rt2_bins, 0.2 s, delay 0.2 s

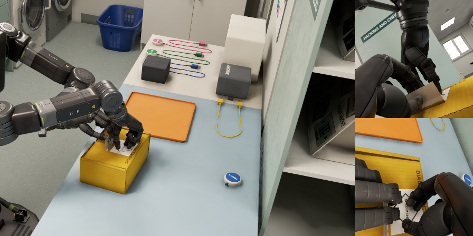R 612 -113 970, -8 -10 -99, 65 75 -13, 20, tips 15 30 124, 23 65 125, 6 65 125, -10 40 66, -21 39 60. L 560 -98 981, 86 -7 -50, -50 -6 -86, 7, tips 15 -38 123, 24 -60 125, 6 -61 125, -10 -40 66, -22 -39 60. Base. Camera 904 -1342 1853, -9 85 -52, 98 18 12

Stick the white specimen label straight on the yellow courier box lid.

0 128 128 128 128 128 128 189 128 128 128 128 128 128 128 128 128 128 128 128 128 128 128 128 128 128 128 128 128 216 128 130 129 128 128 128 128 129 128 128 128 128 128 128 128 128 128 128
